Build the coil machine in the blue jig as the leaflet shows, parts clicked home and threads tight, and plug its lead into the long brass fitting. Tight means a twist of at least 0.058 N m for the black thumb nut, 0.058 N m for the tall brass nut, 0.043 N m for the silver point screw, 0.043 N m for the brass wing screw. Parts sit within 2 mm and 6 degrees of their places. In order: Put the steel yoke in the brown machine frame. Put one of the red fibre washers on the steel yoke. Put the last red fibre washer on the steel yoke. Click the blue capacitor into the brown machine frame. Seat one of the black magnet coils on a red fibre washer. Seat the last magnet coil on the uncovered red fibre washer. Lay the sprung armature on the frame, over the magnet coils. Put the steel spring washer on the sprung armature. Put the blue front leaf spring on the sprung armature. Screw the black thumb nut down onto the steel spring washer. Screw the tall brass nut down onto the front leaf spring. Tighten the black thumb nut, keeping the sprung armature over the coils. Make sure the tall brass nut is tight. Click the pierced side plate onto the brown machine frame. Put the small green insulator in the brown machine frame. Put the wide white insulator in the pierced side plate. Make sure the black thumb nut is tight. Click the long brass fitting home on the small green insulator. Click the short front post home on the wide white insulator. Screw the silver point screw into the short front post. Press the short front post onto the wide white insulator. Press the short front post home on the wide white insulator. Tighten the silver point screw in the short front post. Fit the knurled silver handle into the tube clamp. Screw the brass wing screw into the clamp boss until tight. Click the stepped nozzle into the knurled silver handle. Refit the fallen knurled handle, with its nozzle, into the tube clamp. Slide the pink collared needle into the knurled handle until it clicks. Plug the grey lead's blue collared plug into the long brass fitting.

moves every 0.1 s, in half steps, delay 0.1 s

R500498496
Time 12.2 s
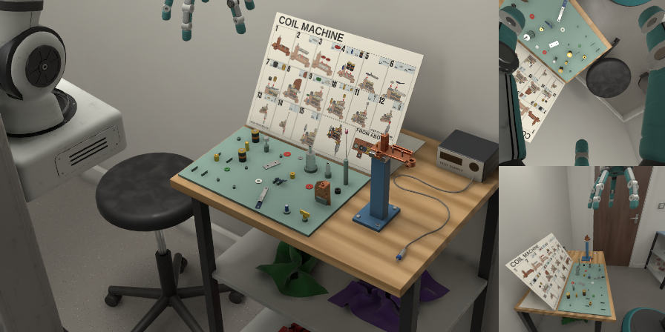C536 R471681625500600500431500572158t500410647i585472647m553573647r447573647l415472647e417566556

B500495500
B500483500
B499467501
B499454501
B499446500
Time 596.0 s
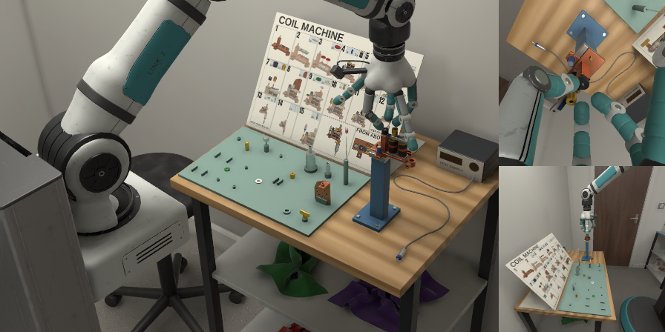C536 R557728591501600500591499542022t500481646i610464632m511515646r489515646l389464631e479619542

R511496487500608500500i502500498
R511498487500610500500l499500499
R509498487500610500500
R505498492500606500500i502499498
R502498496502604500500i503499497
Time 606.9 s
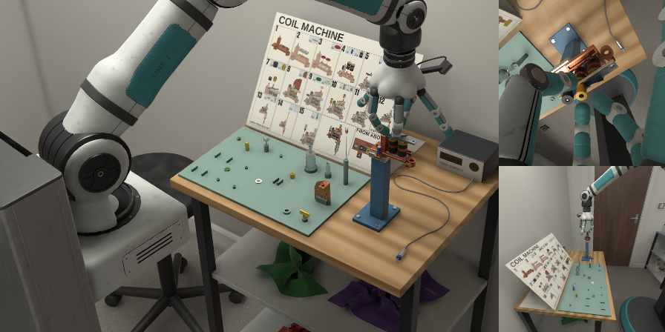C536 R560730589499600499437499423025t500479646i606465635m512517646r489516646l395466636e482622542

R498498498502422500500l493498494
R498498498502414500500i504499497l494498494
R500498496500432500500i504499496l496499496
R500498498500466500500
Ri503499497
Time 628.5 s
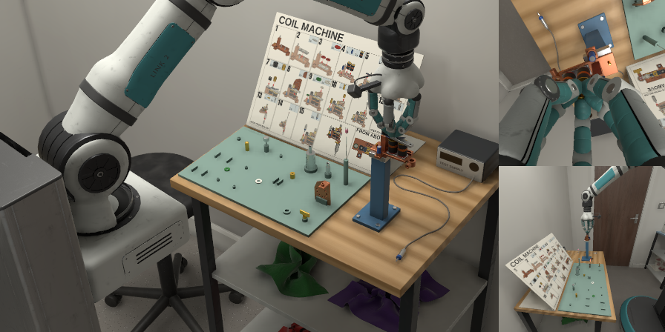C536 R560730588500600500544500590004t500489647i510497647m507507646r495508646l493491646e482621541

hold
hold
R502498502i466507472l529516474
hold
R504498504t501526481r517472474l528517474
hold
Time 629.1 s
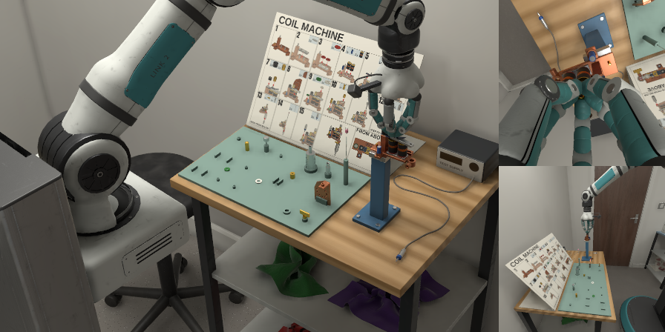C536 R560730588500600500544500590004t500489646i510497647m507507646r495508646l493492646e482621541

Rt501526481l528518474
R502498502
Rt501526481i466507472m476478474l528519474
hold
Rt501526481l528520474
hold
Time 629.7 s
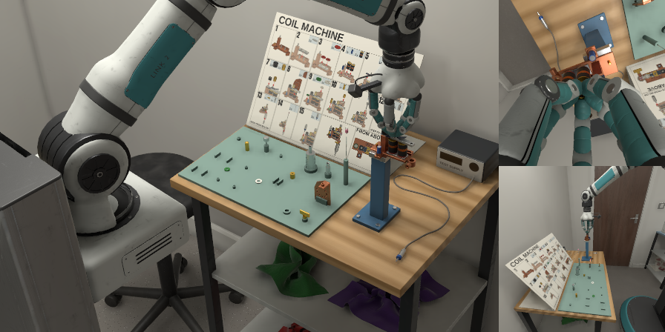C536 R560730588500600500544500590004t500489646i510497646m507507646r495508646l492493646e482622542

Rt501526481i466506472l528521473
Rt501526481
Rt501518488i476505483m484484484r511480484l521512484
Rt500504498i494501497m495496497r503495497l505503497
Rt500499500i501500500m500501500r499500500l500499500
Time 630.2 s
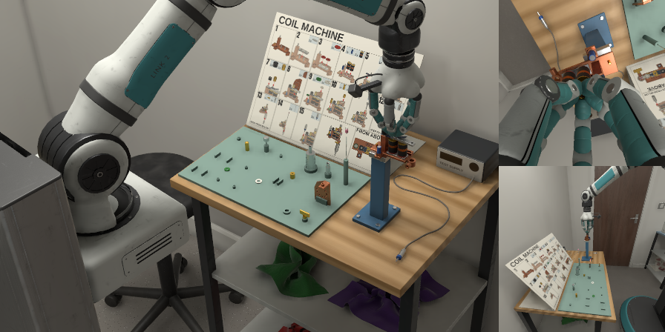C536 R560730588500600500544500590005t500489646i510496647m508507646r495509646l492494646e482622542

Rr499500500l499500500
Rt500500499i500500499m499501499r499500499
Rt500500499i500500499m499501499r499500499l499501499
Rt500497499i503500499m501503499r498503499l497500499
Rt500495499i507499499m503507499r495506499l493500499
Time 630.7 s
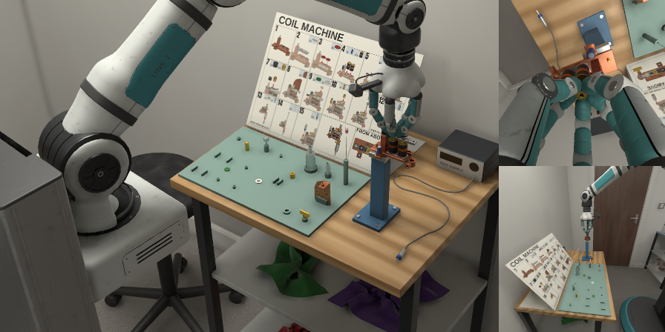C536 R561730589500600500544500590010t500486647i512495647m509509646r494511646l489493647e482622542

Rt500496500m502506501r495505501
Ri504499500m501504501r496503501l495501500
Ri502499501
Rt500499500
hold
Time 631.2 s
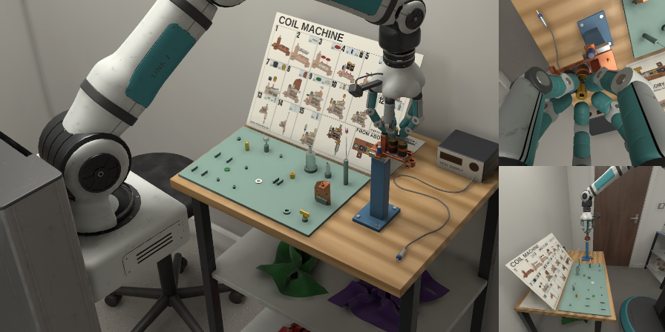C536 R561730589500600500544500590022t500481647i518494646m511515647r489515647l482494646e482622542

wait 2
R498486498i501499501
R498474498
R500462498
R500462498
R498474498
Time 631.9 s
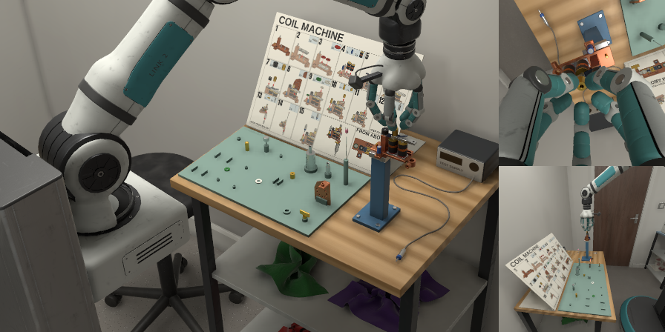C536 R561725589501600500544500590022t500481647i519494647m511515647r489515647l482494646e481620541

R498490498i500501500
hold
hold
R520496501
R540496505
R559522508
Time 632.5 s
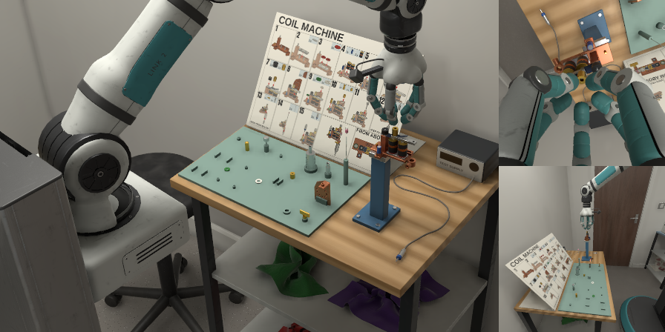C536 R562722589500600500544500590022t500481647i519494647m511515647r489515647l482494646e481620541

R561550508
R540556499
R512542493
R498518494
R496504496
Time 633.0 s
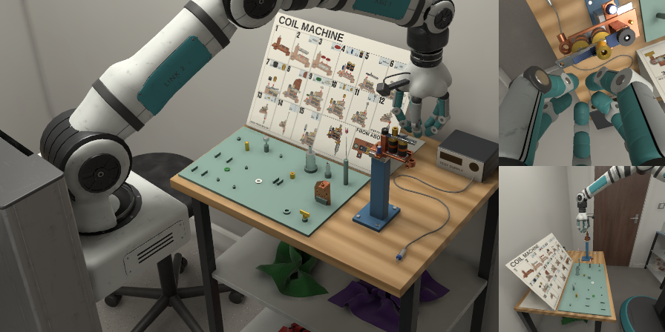C536 R573733590500600500544500590022t500481647i519494647m511515647r489515647l482494646e490632544

hold
hold
hold
R496498496
hold
R496498494
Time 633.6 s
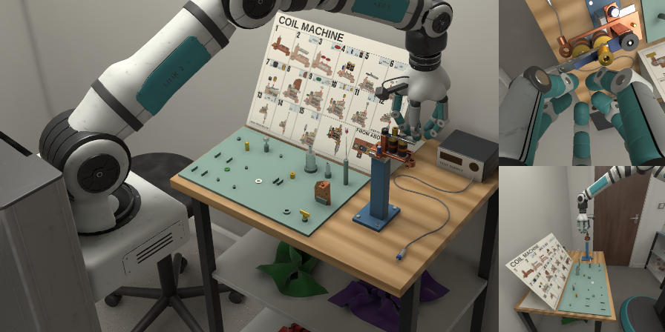C536 R573734590500600500544500590022t500481647i519494647m511515647r489515647l482494646e490632543

hold
R498498496
R498498496
hold
hold
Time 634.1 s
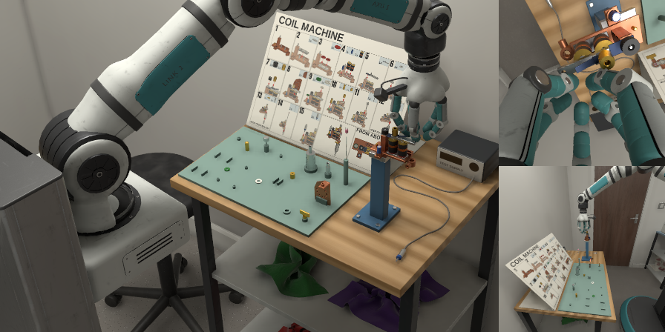C536 R572734589500600500544500590022t500481647i519495647m511515647r489515647l482494646e490631543

hold
R496498496
hold
Ri500499500
hold
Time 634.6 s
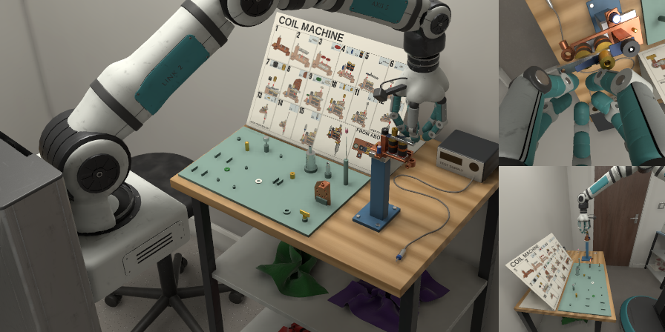C536 R572734589500600500544500590022t500481647i518495647m511515647r489515647l482494646e490631543

hold
R496480504
R497464510i500499500
R497470510
hold
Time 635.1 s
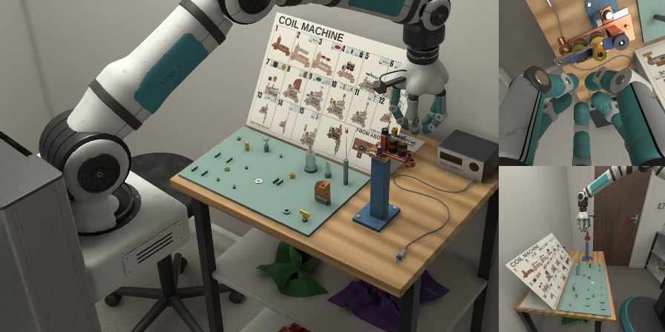C536 R572729590500600500544500590022t500481647i518494647m511515647r489515647l482494646e489630543

hold
hold
Ri501500500m500501500
Rt500490504i513496505m506509504r494508504l486496505
Rt500467507i541487507m520527507r481527507l456486507
R500498498t500450505i574476495m531543504r469543504l424476494
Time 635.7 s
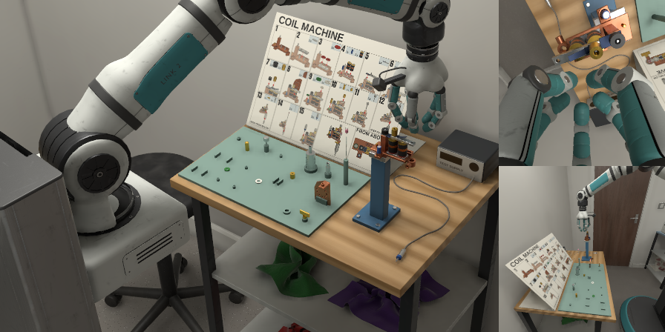C536 R572729591500600500544500590032t500475649i525492650m514519649r486519649l475492649e489630543

Rt500445497i573477484m532544498r468545498l426476483
Rt500460493i555482481m525535493r474535493
Rt500476494i549483481
Rt500490497i550482477l488496491
Ri554480472l491497492
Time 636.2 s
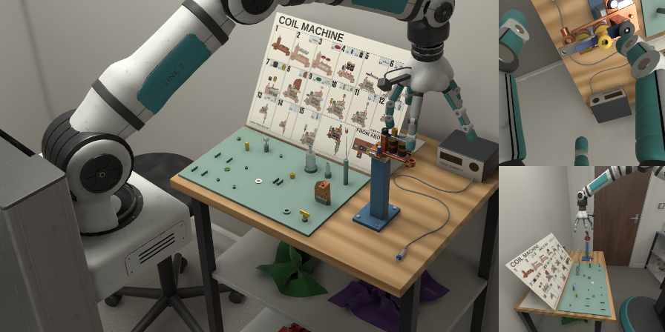C536 R575729590502600500545499589158t500410647i562482653m552571647r448571647l394465635e489630543

Ri558478468
Rt500501500i561477464r500501500
Rt500502500i523492481m500499500r501500500
R492496501500504502500t500505500i501501500m498497500r503497500
R484490503500508500500t500508500i494503507m496494500r505494500
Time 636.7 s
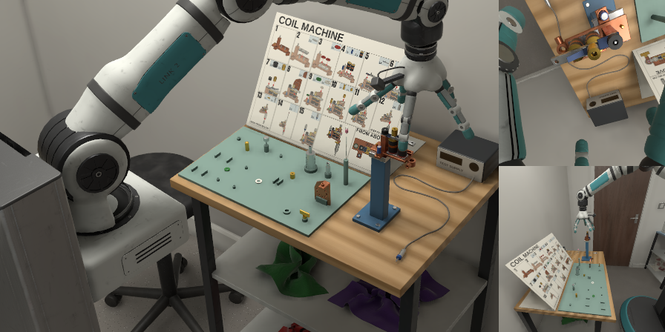C536 R571729591500600500545500589158t500412647i619461622m552571647r448571647l387463629e488629543

R466486506500516500500t500510500m494492500r506492500
R450490509500524500500t500510500m494492500r506492500
R439492514500534500500t500508500m494491500r506491500
R433492516500542500500t500506500i499500501m494491500r506491500
R433494516500548500500t500505500m494491500r506491500
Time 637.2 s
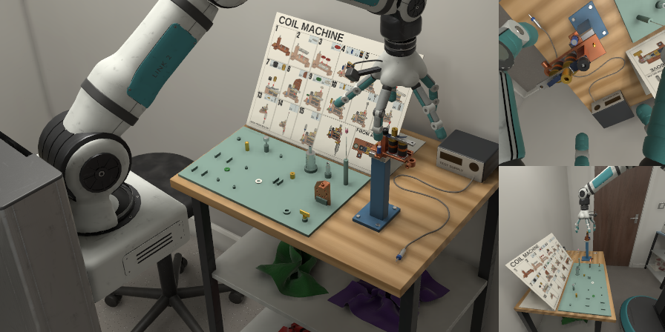C536 R560727594501600500563500577133t500425647i614463628m544560647r457560647l387463629e482623543

R437494514502548500500t500506500m494491500r506491500
R441496514502548500500t500507500m493491500r506491500
R443498512500548502500t500508500m493491500r507491500
R445506512500548502500t500508500m493491500r507491500
R449512511500548502500t500508500m493491500r507491500
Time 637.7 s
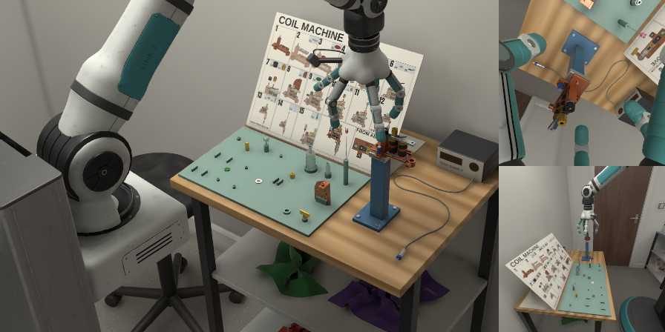C536 R542727599501600500593499538101t500437647i613463629m533545647r467545647l387463629e472614544

R453518511500548500500t500508500m493491500r507491500
R454526509500548500500t500508500m493491496r507490496
R458532507500550500500t500509500m493490492r507490492
R464538506500550500500t500510500m493491489r507491489
R472546506502548500500t500511498m494491489r506492489
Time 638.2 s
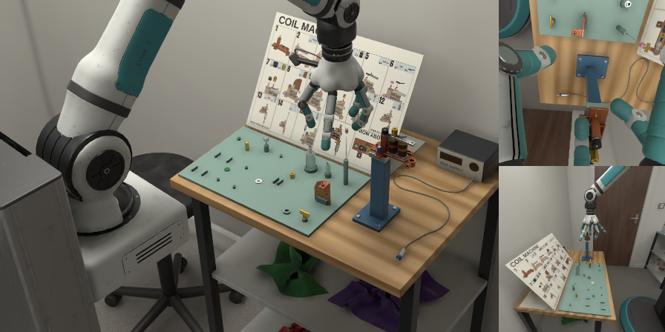C536 R531735602501600499600499493067t500450647i613463629m522530640r478530640l387463629e468613546

R476550504502548500500t500511494m494492493r506492493
R480556501500548500500t500511490m494491496r506491496
R482560501500548500500t500510488m494492499r506491499
R486566501502546500500t500510491m497495499r503496499
R490570501502544500500t500510495m497496500r503496500
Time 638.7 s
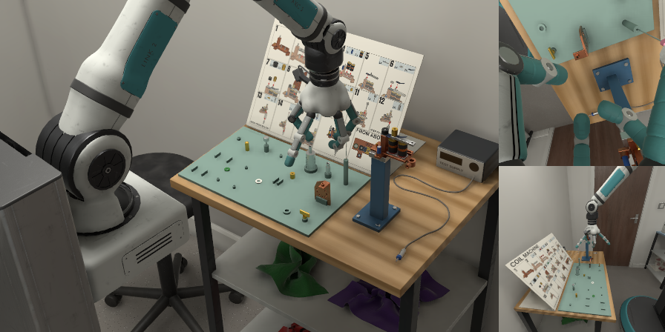C536 R526751603501600499587499450037t500467634i613463629m514519633r486519633l387463629e471619551

R494570498500536500500t500508499
R498564498500526500500t500507500
R500554498502514500500t500505500
R500544496502506500500t500502500
R498532496t500502499i499501501m498498499r502498499l501500501
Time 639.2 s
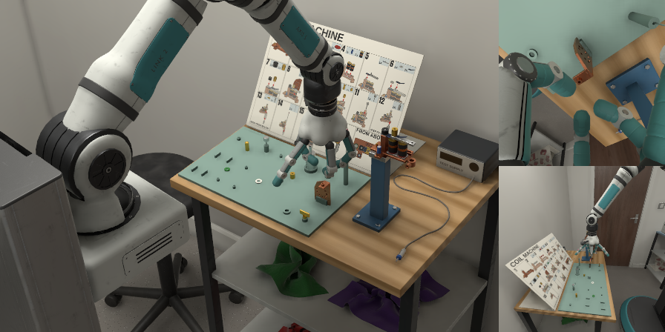C536 R525767603500600499574500433026t500478633i613463629m512516633r488516633l387463629e477628557

R498522498t500502500i500501500m500499500r501500500l500500501
R500512498t500502499m499499499r501499499
Rt500501500i501500499m501501500r499501500
Rt500501500
R500498498
hold
